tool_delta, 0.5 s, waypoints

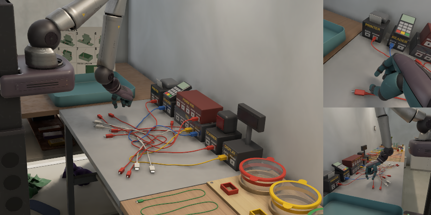R -156 737 1930, -20 91 37, 88 0 48, 11, tips 15 28 124, 15 66 126, 7 44 74, -10 40 66, -22 39 60. Base. Camera 799, 1 36 93, 100 -4 0

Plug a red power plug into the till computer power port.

R491479498511500477501t500500500i499500500m500500499r500500500l501501500 B500500500
